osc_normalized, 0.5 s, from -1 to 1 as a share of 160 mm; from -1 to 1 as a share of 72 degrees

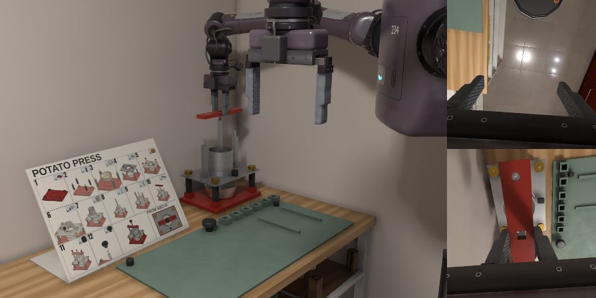R 509 -590 326, 0 0 -100, -75 67 0, 35. L 377 276 483, 0 0 -100, -78 62 0, 110. Base. Camera 452 989 615, 3 -97 -26, -100 -3 -1

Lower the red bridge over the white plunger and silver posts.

[0.004, -0.038, 0.001, 0.000, 0.000, 0.000, 0.54, 0.000, 0.002, 0.000, 0.000, 0.000, 0.000, -1.00, 0.000, 0.000, 0.000]
